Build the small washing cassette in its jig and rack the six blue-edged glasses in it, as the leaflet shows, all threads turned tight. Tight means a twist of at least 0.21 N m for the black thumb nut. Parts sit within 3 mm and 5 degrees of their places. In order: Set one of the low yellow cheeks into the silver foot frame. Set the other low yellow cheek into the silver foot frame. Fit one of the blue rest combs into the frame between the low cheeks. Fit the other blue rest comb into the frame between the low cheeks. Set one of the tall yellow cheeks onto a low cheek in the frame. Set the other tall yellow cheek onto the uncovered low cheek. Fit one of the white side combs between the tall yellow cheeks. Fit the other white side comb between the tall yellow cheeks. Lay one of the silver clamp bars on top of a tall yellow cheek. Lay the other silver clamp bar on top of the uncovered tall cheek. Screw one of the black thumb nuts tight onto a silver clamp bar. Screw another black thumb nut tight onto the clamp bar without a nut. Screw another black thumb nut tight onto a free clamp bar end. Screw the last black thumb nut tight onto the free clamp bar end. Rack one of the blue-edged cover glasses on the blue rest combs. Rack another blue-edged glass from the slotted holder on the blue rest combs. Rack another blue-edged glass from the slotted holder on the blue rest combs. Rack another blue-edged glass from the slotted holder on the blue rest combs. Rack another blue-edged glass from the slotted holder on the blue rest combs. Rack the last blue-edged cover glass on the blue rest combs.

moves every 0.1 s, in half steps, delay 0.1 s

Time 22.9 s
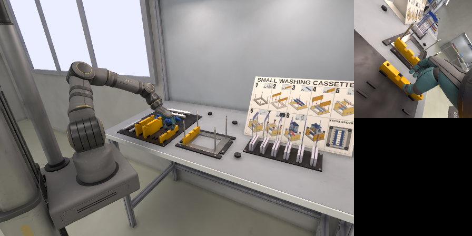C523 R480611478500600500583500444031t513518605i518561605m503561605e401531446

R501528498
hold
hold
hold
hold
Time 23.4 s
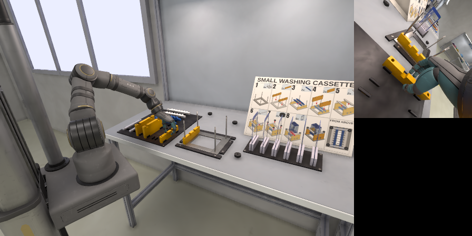C523 R480617478500600500583500444031t513518605i518561605m503561605e402533448

Rt501506500i500493500m500493500
Rt501515500i500491501m500490501
Ri500491501m500490501
Ri500493500m500493500
Rt500508499m501495499
Rt500512497i499494498m501493498
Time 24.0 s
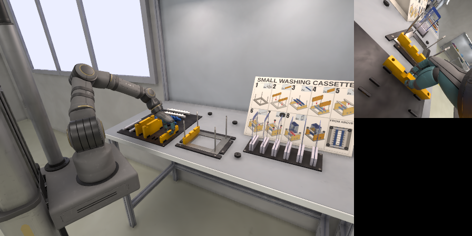C523 R479617478500600500583500444011t514529605i518552606m503552606e402533448

Rt500516495i499492498m501491497
Rt501519493i499489497m501489496
Rt500521492i499488496m500488495
Rt500522491i499486495m500486493
Rt500523491i499485494m500486492
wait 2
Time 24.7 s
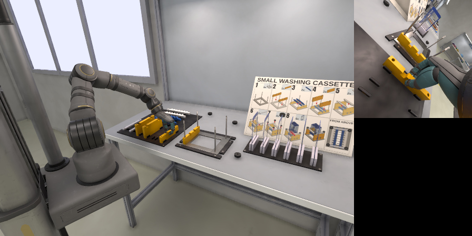C523 R480617478500600500583500444009t513529606i518550606m503550606e402533448

R503484499
R503466499
R503448499
R503440499
R503446499
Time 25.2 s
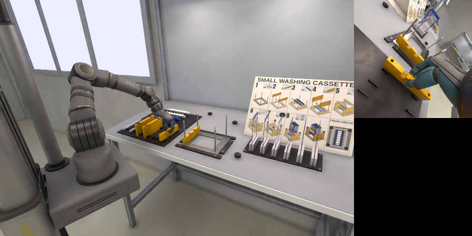C523 R480613478500600500583500444008t513528606i518549606m504549605e402532447

R503458499
R501474498
hold
hold
hold
